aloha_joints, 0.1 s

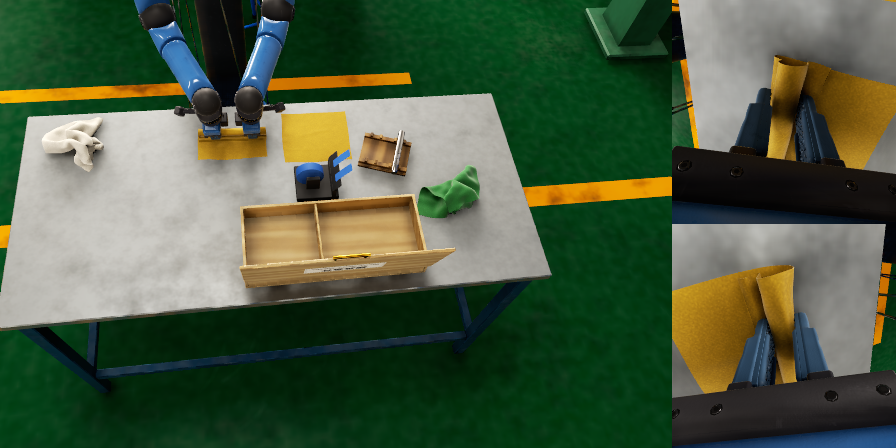R joints -20 12 78 7 -106 -64, 419 -60 881, -29 2 -96, -95 7 29, 21. L joints -22 15 75 5 -106 -71, 427 54 881, -29 3 -96, 95 -7 -29, 26. Torso joints 812. Base. Camera 1540 1 2312, -46 15 -88, 18 98 8
[-0.387, 0.254, 1.310, 0.088, -1.844, -1.246, 0.28, -0.358, 0.213, 1.366, 0.128, -1.845, -1.122, 0.22, 0.812, 0.000, 0.000, 0.000]

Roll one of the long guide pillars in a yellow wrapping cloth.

[-0.389, 0.234, 1.349, 0.085, -1.836, -1.253, 0.33, -0.360, 0.211, 1.370, 0.125, -1.845, -1.120, 0.00, 0.812, 0.000, 0.000, 0.000]
